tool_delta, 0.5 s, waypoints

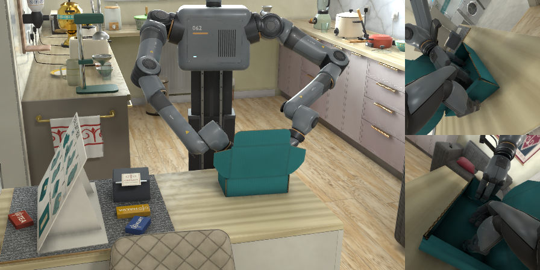R 136 787 1675, 0 100 0, 99 0 10, 43, tips 17 17 124, 26 77 125, 6 77 125, -13 40 67. L 272 772 1713, 6 96 -27, 98 -1 21, 24, tips 17 -29 122, 26 -69 124, 6 -70 124, -13 -40 64. Base. Camera 1686, 0 34 94, 100 0 0

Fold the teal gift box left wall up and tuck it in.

R500495516502500500504t498498500i500504501m500501501r500500500 L497504506498491501477t501489498i499509499m500507499r500500500 B500500500
